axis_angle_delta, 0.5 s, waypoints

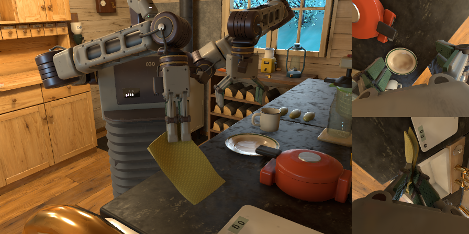R 682 80 1116, 31 1 -95, 95 1 31, 6. L 458 296 1106, 0 0 -100, 0 -100 0, 112. Camera 1309 7 1383, -94 10 -34, 12 99 -3

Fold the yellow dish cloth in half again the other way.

right position: -3.6 -0.1 -6.2; rotation: 0.01 -1.00 0.00 16.8; gripper: 0.0
left position: -0.1 0.0 0.0; rotation: 0.80 -0.60 0.06 0.1
